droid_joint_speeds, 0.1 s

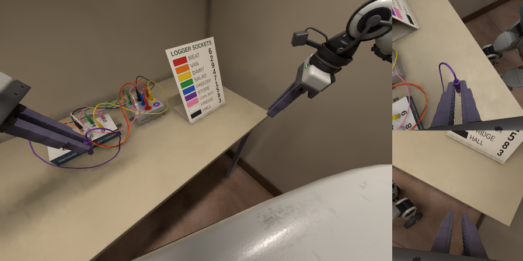R joints 132 91 -114 118 -79 91 -11, 381 -388 1001, 20 17 -96, 64 -77 0, 18. L joints 113 60 -95 113 -59 79 -37, 399 163 1046, 0 -42 -91, -100 1 0, 12. Torso joints 338. Base. Camera 143 -27 1303, 61 -22 -76, -34 -94 0

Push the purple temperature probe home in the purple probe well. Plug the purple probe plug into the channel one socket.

[0.00, 0.01, 0.00, 0.00, 0.00, 0.00, -0.01, 0.86, 0.00, -0.01, 0.00, 0.00, 0.00, 0.00, 0.01, 1.00, 0.000, 0.000, 0.000, 0.01]
